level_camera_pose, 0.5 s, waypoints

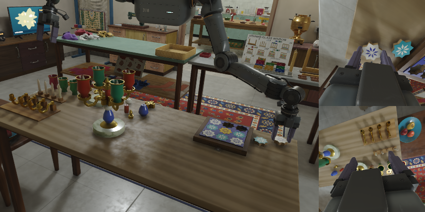R -549 248 1255, -13 95 -28, -86 3 51, 94. L 584 573 956, 0 100 0, -98 0 22, 57. Base. Camera 605, 2 42 91, 100 -6 0
R363562564487595472414503551094 L646643489500600500402500522057 B500500500

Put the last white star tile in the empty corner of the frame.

L633634495500600500401500487052
